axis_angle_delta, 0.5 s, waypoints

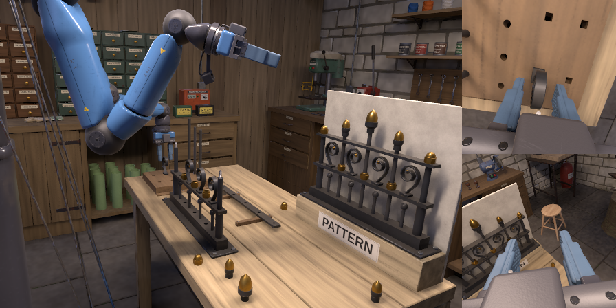R 491 -496 577, 79 -54 -29, -56 -83 0, 54. L 521 413 114, 0 -17 -99, -100 0 0, 40. Base. Camera 28 -1182 573, 45 85 -25, 89 -46 3

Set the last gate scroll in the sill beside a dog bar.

right position: 0.0 0.0 0.0
left position: 0.0 0.1 -0.3; rotation: 0.61 -0.72 0.33 0.2; gripper: 0.0
base: 0.0 0.0 0.0
